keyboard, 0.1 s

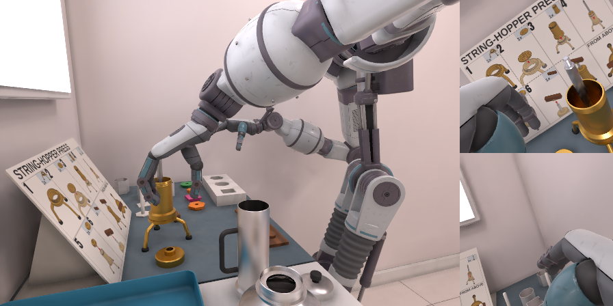R -28 162 1109, -50 52 -69, -87 -30 40, 119, tips 21 -14 152, 30 130 154, 6 130 155. L -130 209 607, 0 100 0, 97 0 25, 66, tips 21 -14 153, 30 -100 154, 5 -100 155. Base. Camera 1192, 0 19 98, 100 1 0

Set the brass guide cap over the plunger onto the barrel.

L> d5 f16 s7 q3 z17 index 0 -1 0 middle 0 -1 0
